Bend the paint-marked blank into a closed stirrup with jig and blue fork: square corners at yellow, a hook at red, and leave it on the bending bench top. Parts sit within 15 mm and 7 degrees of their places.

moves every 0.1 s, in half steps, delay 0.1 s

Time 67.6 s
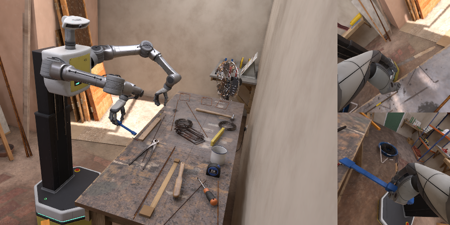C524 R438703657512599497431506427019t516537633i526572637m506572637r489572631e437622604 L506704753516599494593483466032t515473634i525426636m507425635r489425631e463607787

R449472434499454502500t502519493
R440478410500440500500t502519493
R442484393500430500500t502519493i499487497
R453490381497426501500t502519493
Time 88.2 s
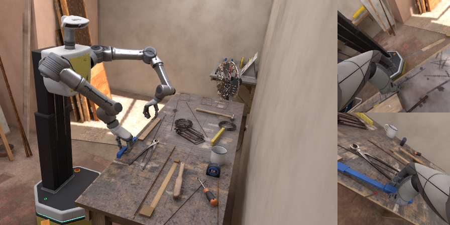C524 R459700572497600508595505470018t516532633i527566638m507567639r489568631e383587545 L490712709517598494593482467034t514476634i525426636m507425635r489425631e473613764

Lt501496500
hold
hold
R496502503501502498500 L496502500t501495499
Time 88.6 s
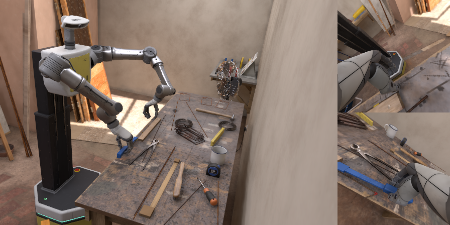C524 R460701572497600508595505470018t516532633i527566638m507567639r489568631e383587545 L490712709517598494593481467034t514475635i525426636m507425635r489425631e473613764

R494508503504502497500t504522492m500494498r499496499 L495500497
R490514506508504498500 L496496498
R489518508509506496500 L500490504
R487522507509508496500 L501482514
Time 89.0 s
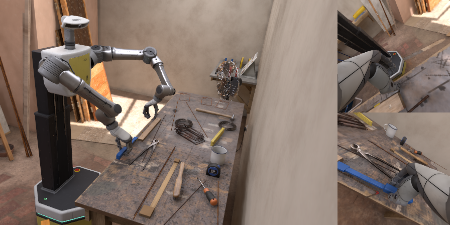C524 R459703573498599512595505468018t516532633i527566638m507567639r488568631e382589544 L490712708517598494593482467030t515472634i525426636m507425635r489425631e473613763

R490520506508506498500 L503476520t500502500
R493516505505504498500 L503480520
R495514504 L503486515
R495510504
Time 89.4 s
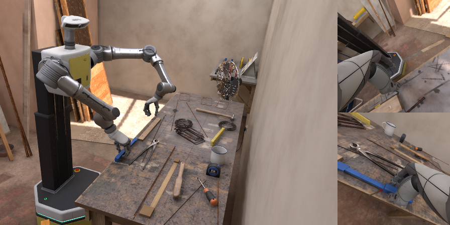C524 R457707574501599517593505465018t516532633i527566638m507567639r488568631e381594542 L491708712517598494593482467031t515473634i525426636m507425635r489425631e473611766

R495506502
R495502502 L497498501
R494500503
hold
